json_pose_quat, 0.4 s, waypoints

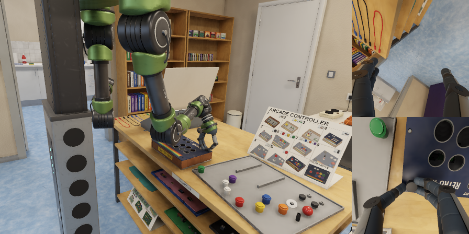R 526 -60 874, 0 0 -100, -21 98 0, 16, tips 0 -17 144, 12 16 145, -12 18 146. L 166 595 941, 16 53 -83, -85 -36 -39, 126, tips 0 75 145, 12 -74 147, -12 -74 147. Base. Camera -235 -837 1366, 55 78 -29, 82 -57 4
{"right": {"position": [0.526, -0.060, 0.874], "rotation": [0.001, 0.106, -0.994, -0.002], "gripper": 0.016, "thumb": [0.000, -0.017, 0.144], "index": [0.012, 0.016, 0.145], "middle": [-0.012, 0.018, 0.146]}, "left": {"position": [0.166, 0.595, 0.941], "rotation": [0.279, -0.820, 0.494, 0.070], "gripper": 0.126, "thumb": [0.000, 0.075, 0.145], "index": [0.012, -0.074, 0.147], "middle": [-0.012, -0.074, 0.147]}, "base": [0.000, 0.000, 0.000]}

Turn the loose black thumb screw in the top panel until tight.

{"right": {"position": [0.529, -0.058, 0.875], "rotation": [0.001, 0.502, -0.865, -0.002], "gripper": 0.019, "thumb": [0.000, -0.018, 0.144]}, "base": [0.000, 0.000, 0.001]}
